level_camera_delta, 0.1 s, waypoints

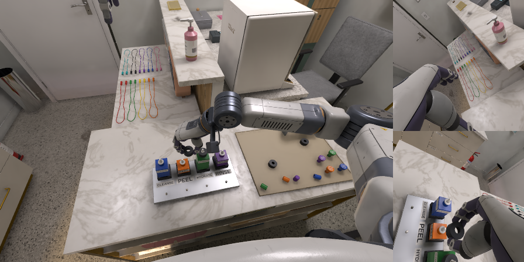R -27 495 321, 0 100 0, -97 0 23, 26, tips 16 26 124, 24 67 125, 6 67 125, -10 43 56, -22 41 51. L -195 128 465, 0 100 0, 21 0 -98, 96, tips 15 12 123, 21 -106 124, 4 -106 125, -13 -107 122, -28 -104 102. Base. Camera 688, 0 77 63, 100 0 0

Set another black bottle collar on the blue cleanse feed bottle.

R472495500500491500485t501517496i499492498m500490496r500500500l500500500 L501500500500500500500 B500499500
